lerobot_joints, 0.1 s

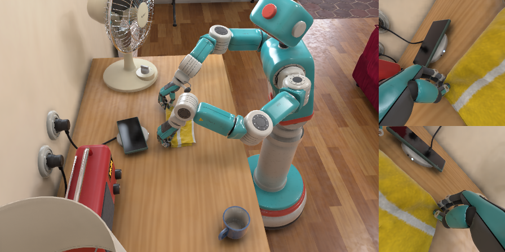R joints 114 -3 -95 60 -109 66 -106, 486 94 766, 0 20 -98, 100 -1 0, 0, tips 11 29 80, 14 39 83, 3 39 82, -8 35 80, -19 35 72. L joints 98 48 -61 69 73 -84 17, 484 249 767, -18 -7 -98, -98 1 18, 0, tips 11 -30 79, 13 -39 82, 3 -39 82, -8 -35 81, -18 -36 72. Torso joints 111. Camera 466 927 1507, -5 -70 -71, -100 6 0
{"right_j1.pos": 114.1, "right_j2.pos": -3.1, "right_j3.pos": -94.7, "right_j4.pos": 60.2, "right_j5.pos": -109.3, "right_j6.pos": 65.9, "right_j7.pos": -106.1, "right_grip.pos": 0, "right_thumb_x.pos": 11.3, "right_thumb_y.pos": 29.5, "right_thumb_z.pos": 80.1, "right_index_x.pos": 14.0, "right_index_y.pos": 39.4, "right_index_z.pos": 82.5, "right_middle_x.pos": 2.6, "right_middle_y.pos": 39.3, "right_middle_z.pos": 82.1, "right_ring_x.pos": -7.8, "right_ring_y.pos": 34.6, "right_ring_z.pos": 80.3, "right_little_x.pos": -18.5, "right_little_y.pos": 35.4, "right_little_z.pos": 72.0, "left_j1.pos": 97.7, "left_j2.pos": 48.4, "left_j3.pos": -61.3, "left_j4.pos": 68.5, "left_j5.pos": 72.6, "left_j6.pos": -83.5, "left_j7.pos": 17.3, "left_grip.pos": 0, "left_thumb_x.pos": 11.0, "left_thumb_y.pos": -30.0, "left_thumb_z.pos": 79.3, "left_index_x.pos": 13.5, "left_index_y.pos": -39.0, "left_index_z.pos": 82.1, "left_middle_x.pos": 2.6, "left_middle_y.pos": -39.0, "left_middle_z.pos": 81.7, "left_ring_x.pos": -8.0, "left_ring_y.pos": -35.3, "left_ring_z.pos": 80.6, "left_little_x.pos": -18.3, "left_little_y.pos": -36.5, "left_little_z.pos": 72.3, "t1.pos": 111.4}

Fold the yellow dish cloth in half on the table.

{"right_j1.pos": 114.1, "right_j2.pos": -3.7, "right_j3.pos": -94.6, "right_j4.pos": 58.6, "right_j5.pos": -109.0, "right_j6.pos": 65.7, "right_j7.pos": -107.1, "right_grip.pos": 14, "right_thumb_x.pos": 10.3, "right_thumb_y.pos": 20.0, "right_thumb_z.pos": 81.6, "right_index_x.pos": 13.9, "right_index_y.pos": 42.9, "right_index_z.pos": 82.5, "right_middle_x.pos": 2.6, "right_middle_y.pos": 43.8, "right_middle_z.pos": 82.6, "right_ring_x.pos": -8.3, "right_ring_y.pos": 42.2, "right_ring_z.pos": 80.3, "right_little_x.pos": -19.0, "right_little_y.pos": 44.1, "right_little_z.pos": 72.0, "left_j1.pos": 98.2, "left_j2.pos": 47.4, "left_j3.pos": -61.4, "left_j4.pos": 66.5, "left_j5.pos": 72.3, "left_j6.pos": -83.5, "left_j7.pos": 16.3, "left_grip.pos": 16, "left_thumb_x.pos": 10.0, "left_thumb_y.pos": -20.0, "left_thumb_z.pos": 81.8, "left_index_x.pos": 13.5, "left_index_y.pos": -43.5, "left_index_z.pos": 82.6, "left_middle_x.pos": 2.6, "left_middle_y.pos": -44.5, "left_middle_z.pos": 82.8, "left_ring_x.pos": -8.0, "left_ring_y.pos": -43.8, "left_ring_z.pos": 80.6, "left_little_x.pos": -18.3, "left_little_y.pos": -44.6, "left_little_z.pos": 72.3, "t1.pos": 111.5}
